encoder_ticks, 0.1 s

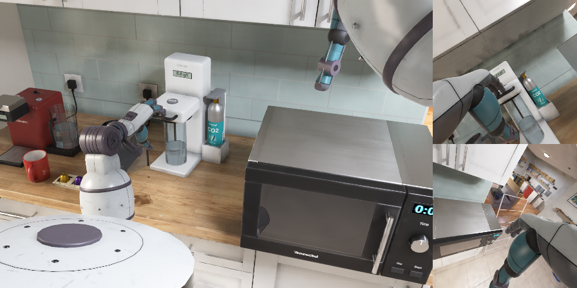R joints 164 18 -73 83 -86 109 -113, 598 61 623, 0 0 -100, 100 0 0, 119, tips 21 -14 152, 30 130 154, 6 130 155. L joints 53 25 56 128 21 -81 -12, 523 743 224, 57 43 -71, -56 -43 -71, 98, tips 21 1 153, 30 -117 154, 6 -117 155. Torso joints 390. Camera 119 -321 822, 45 74 -50, 86 -50 2
3912,2254,1215,2993,1068,3291,758,119,21,-14,152,30,130,154,6,130,155,2646,2331,2683,3502,2288,1123,1915,98,21,1,153,30,-117,154,6,-117,155,390

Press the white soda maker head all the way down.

3912,2253,1215,2993,1068,3291,758,119,21,-14,152,30,130,154,6,130,155,2645,2331,2682,3501,2287,1119,1915,95,21,2,153,30,-114,155,6,-115,155,390
